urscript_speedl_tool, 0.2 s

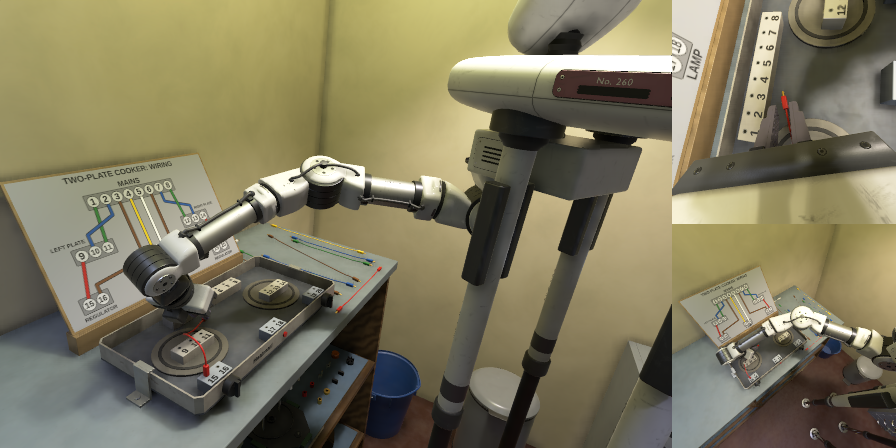R -245 481 688, 10 77 64, 99 1 -16, 16. Base. Camera 539, 3 35 94, 100 -9 0

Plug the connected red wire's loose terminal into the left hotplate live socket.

speedl(in_tool([0.002, 0.005, 0.068, 0.02, -0.07, -0.04]), a=5)
rq_move(217)
set_base([0.000, 0.000, 0.00])
